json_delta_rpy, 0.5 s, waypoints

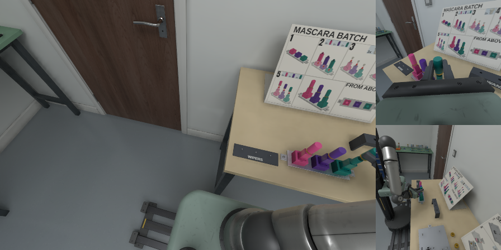R 327 -278 992, 75 63 -19, 65 -76 1, 21. Base. Camera -1 168 1458, 51 14 -85, 27 -96 0

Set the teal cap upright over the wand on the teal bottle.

{"arm": {"position": {"x": -1.0, "y": 0.8, "z": -6.6}, "rotation": {"roll": 0.5, "pitch": -0.4, "yaw": 0.0}, "grip": 0.00}, "base": {"forward": -0.1, "left": 0.1, "turn_left": 0.0}}
